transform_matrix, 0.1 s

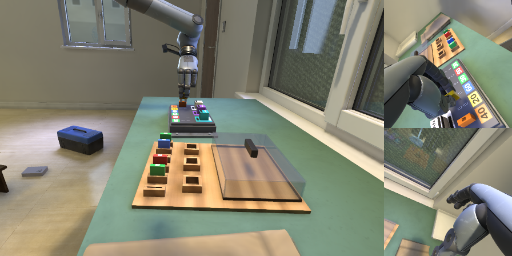R 505 21 1368, 0 0 -100, 100 0 0, 96, tips 17 -13 122, 29 106 124, 6 107 125, -18 107 121. L 347 537 884, 0 -7 -100, -23 97 -7, 2, tips 16 -39 122, 24 -57 125, 6 -57 124, -14 -43 56. Camera 476 -239 1054, -11 93 -36, 99 13 5
right matrix: 0.000 1.000 0.000 0.505 1.000 0.000 0.000 0.021 0.000 0.000 -1.000 1.368; gripper: 0.096; thumb: 0.017 -0.013 0.122; index: 0.029 0.106 0.124; middle: 0.006 0.107 0.125; ring: -0.018 0.107 0.121
left matrix: -0.973 -0.230 0.005 0.347 -0.230 0.970 -0.075 0.537 0.013 -0.074 -0.997 0.884; gripper: 0.002; thumb: 0.016 -0.039 0.122; index: 0.024 -0.057 0.125; middle: 0.006 -0.057 0.124; ring: -0.014 -0.043 0.056

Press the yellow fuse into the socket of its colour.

right matrix: -0.001 1.000 0.000 0.505 1.000 0.001 0.000 0.021 0.000 0.000 -1.000 1.368
left matrix: -0.973 -0.230 0.009 0.347 -0.230 0.970 -0.078 0.538 0.010 -0.078 -0.997 0.881; gripper: 0.000; thumb: 0.026 -0.084 0.091; index: 0.022 -0.030 0.110; middle: 0.006 -0.033 0.109; ring: -0.013 -0.043 0.056
